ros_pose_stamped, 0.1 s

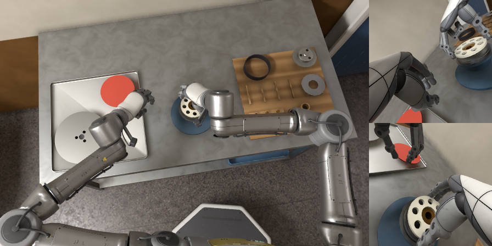R 591 193 102, -1 2 -100, 73 68 1, 88, tips 9 -5 134, 26 99 136, 7 100 135, -11 47 60. L 571 359 114, 31 -16 -94, -84 43 -34, 22, tips 15 -32 134, 25 -70 136, 6 -69 136, -11 -70 131. Base. Camera 198 177 1138, 29 4 -95, 7 -100 -2
right_pose: {position: {x: 0.5913, y: 0.1928, z: 0.1023}, orientation: {x: -0.400, y: -0.916, z: -0.007, w: 0.007}}
right_gripper: {position: 0.0881}
right_thumb: {thumb_x: 0.0094, thumb_y: -0.0051, thumb_z: 0.1342}
right_index: {index_x: 0.0262, index_y: 0.0988, index_z: 0.1360}
right_middle: {middle_x: 0.0073, middle_y: 0.0995, middle_z: 0.1354}
right_ring: {ring_x: -0.0109, ring_y: 0.0470, ring_z: 0.0600}
left_pose: {position: {x: 0.5709, y: 0.3591, z: 0.1136}, orientation: {x: -0.513, y: 0.841, z: -0.149, w: 0.091}}
left_gripper: {position: 0.0217}
left_thumb: {thumb_x: 0.0154, thumb_y: -0.0316, thumb_z: 0.1343}
left_index: {index_x: 0.0247, index_y: -0.0696, index_z: 0.1356}
left_middle: {middle_x: 0.0064, middle_y: -0.0693, middle_z: 0.1356}
left_ring: {ring_x: -0.0112, ring_y: -0.0704, ring_z: 0.1313}
base: {forward: 0.0000, left: 0.0000, turn_left: 0.000}

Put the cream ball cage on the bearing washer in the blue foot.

right_pose: {position: {x: 0.5918, y: 0.1933, z: 0.0956}, orientation: {x: -0.400, y: -0.916, z: -0.007, w: 0.006}}
right_gripper: {position: 0.0736}
right_thumb: {thumb_x: 0.0055, thumb_y: 0.0190, thumb_z: 0.1363}
right_index: {index_x: 0.0254, index_y: 0.0901, index_z: 0.1364}
right_middle: {middle_x: 0.0069, middle_y: 0.0824, middle_z: 0.1335}
right_ring: {ring_x: -0.0109, ring_y: 0.0464, ring_z: 0.0604}
left_pose: {position: {x: 0.5711, y: 0.3591, z: 0.1136}, orientation: {x: -0.513, y: 0.841, z: -0.148, w: 0.091}}
left_thumb: {thumb_x: 0.0150, thumb_y: -0.0314, thumb_z: 0.1343}
left_index: {index_x: 0.0248, index_y: -0.0690, index_z: 0.1357}
left_middle: {middle_x: 0.0064, middle_y: -0.0695, middle_z: 0.1357}
left_ring: {ring_x: -0.0113, ring_y: -0.0705, ring_z: 0.1313}
base: {forward: 0.0000, left: -0.0001, turn_left: 0.000}
